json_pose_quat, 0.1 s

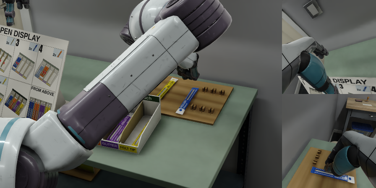R 768 -534 98, 42 -16 -89, -37 -93 -1, 0, tips 21 49 153, 25 65 155, 9 54 89. L 783 7 322, 0 0 -100, -100 0 0, 119, tips 22 14 152, 30 -130 154, 6 -130 154. Base. Camera -589 -543 852, 85 10 -52, 9 -99 -5
{"right": {"position": [0.768, -0.534, 0.098], "rotation": [0.040, 0.955, -0.185, 0.226], "gripper": 0.000, "thumb": [0.021, 0.049, 0.153], "index": [0.025, 0.065, 0.155], "middle": [0.009, 0.054, 0.089]}, "left": {"position": [0.783, 0.007, 0.322], "rotation": [0.000, 0.707, -0.707, 0.001], "gripper": 0.119, "thumb": [0.022, 0.014, 0.152], "index": [0.030, -0.130, 0.154], "middle": [0.006, -0.130, 0.154]}, "base": [0.000, 0.000, 0.000]}

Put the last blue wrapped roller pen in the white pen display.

{"right": {"position": [0.775, -0.541, 0.060], "rotation": [0.043, 0.950, -0.183, 0.251], "thumb": [0.022, 0.053, 0.153], "index": [0.026, 0.061, 0.155], "middle": [0.009, 0.054, 0.086]}, "left": {"position": [0.783, 0.006, 0.321], "rotation": [0.000, 0.707, -0.707, 0.000]}}
